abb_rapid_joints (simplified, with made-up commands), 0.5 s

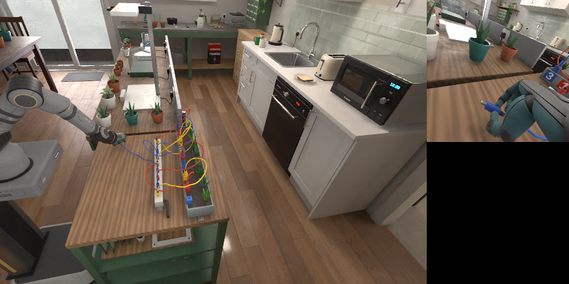R joints 5 42 23 118 -76 -19 62, 426 235 825, -23 33 -92, 82 58 0, 2, tips 14 27 90, 16 46 91, 5 36 57. Torso joints 562. Base. Camera 696 -751 1595, 21 75 -63, 97 -22 6
MoveAbsJ [4.7,42.1,23.3,117.7,-76.2,-18.7,61.8], v10, fine, tool0;
g_MoveTo 1.6;
Set_thumb [14.3,27.2,90.1];
Set_index [15.6,46.3,91.4];
Set_middle [5.5,36.4,56.7];
Set_torso [561.7];
Set_base [0.0,0.0,0.0];

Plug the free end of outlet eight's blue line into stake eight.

MoveAbsJ [7.0,23.9,15.5,116.3,-111.5,-20.7,86.3], v300, fine, tool0;
g_MoveTo 0.4;
Set_thumb [16.5,41.0,83.6];
Set_index [18.4,33.9,84.0];
Set_middle [5.5,36.9,53.5];
Set_base [0.0,0.2,0.0];
